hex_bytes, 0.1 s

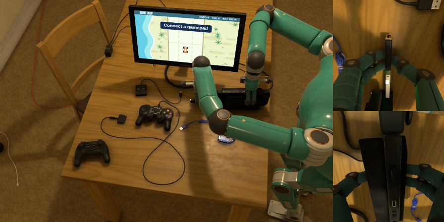R 287 1274 923, 0 100 -1, -3 -1 -100, 48, tips 0 -35 134, 12 30 130, -12 30 130. L 75 1323 946, -1 100 -5, 5 5 100, 5, tips 0 11 145, 12 -11 146, -12 -10 146. Base. Camera 2097, -5 83 56, 100 6 0

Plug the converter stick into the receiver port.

800800800800800800BC38008008008008008008008008007F48027FE800800800FFF800800800800800800800800800800800800
